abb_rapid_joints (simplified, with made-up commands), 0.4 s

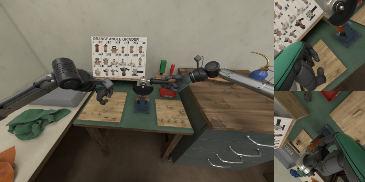R joints 86 60 -81 89 127 -53 98, 587 -145 224, 9 100 -4, 31 -7 -95, 21, tips 14 30 124, 25 65 125, 7 67 125, -10 40 57, -21 40 52. L joints 64 56 -49 130 55 -86 47, 462 136 203, 1 0 -100, -96 27 -1, 7, tips 18 -31 106, 18 -63 108, 6 -44 74, -10 -40 66, -21 -39 59. Torso joints 225. Base. Head 0 31. Camera 154 0 515, 77 0 -64, 0 -100 0
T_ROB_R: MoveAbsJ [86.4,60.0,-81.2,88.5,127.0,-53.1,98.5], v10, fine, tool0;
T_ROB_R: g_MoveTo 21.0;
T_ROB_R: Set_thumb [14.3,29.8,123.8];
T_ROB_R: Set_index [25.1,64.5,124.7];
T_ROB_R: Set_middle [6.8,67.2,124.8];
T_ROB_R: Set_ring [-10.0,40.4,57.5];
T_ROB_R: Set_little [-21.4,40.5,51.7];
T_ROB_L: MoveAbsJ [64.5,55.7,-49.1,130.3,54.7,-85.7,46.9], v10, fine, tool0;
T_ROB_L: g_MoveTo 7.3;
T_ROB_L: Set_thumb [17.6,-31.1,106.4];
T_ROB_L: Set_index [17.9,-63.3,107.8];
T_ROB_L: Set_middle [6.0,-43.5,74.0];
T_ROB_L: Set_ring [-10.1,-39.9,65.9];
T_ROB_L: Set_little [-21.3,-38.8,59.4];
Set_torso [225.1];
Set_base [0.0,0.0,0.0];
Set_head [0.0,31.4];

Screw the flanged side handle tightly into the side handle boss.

T_ROB_R: MoveAbsJ [91.2,41.4,-84.8,56.0,142.4,-90.9,125.6], v400, fine, tool0;
T_ROB_R: g_MoveTo 6.2;
T_ROB_R: Set_thumb [19.8,63.0,108.8];
T_ROB_R: Set_index [21.7,47.9,118.7];
T_ROB_R: Set_middle [5.3,49.8,117.6];
T_ROB_R: Set_ring [-10.4,40.7,57.4];
T_ROB_R: Set_little [-21.1,40.6,51.1];
T_ROB_L: MoveAbsJ [64.3,55.7,-49.2,130.3,54.5,-85.6,46.9], v10, fine, tool0;
T_ROB_L: g_MoveTo 7.8;
T_ROB_L: Set_index [17.9,-62.7,107.7];
T_ROB_L: Set_middle [6.0,-43.7,74.2];
T_ROB_L: Set_ring [-10.2,-40.0,66.1];
T_ROB_L: Set_little [-20.9,-39.1,58.6];
Set_torso [226.4];
Set_base [-0.1,0.1,0.0];
